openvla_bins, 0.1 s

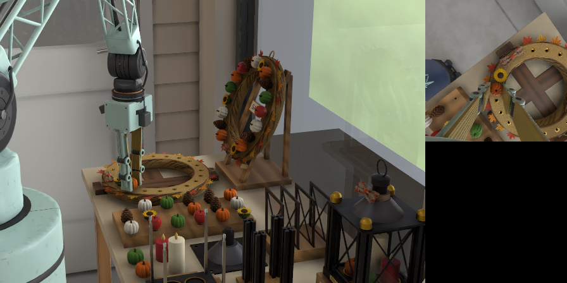R -229 107 1995, -1 94 34, 46 -30 84, 34. Base. Camera 858, 1 -94 -35

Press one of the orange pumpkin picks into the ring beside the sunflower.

128 128 128 128 128 128 71 128 128 128
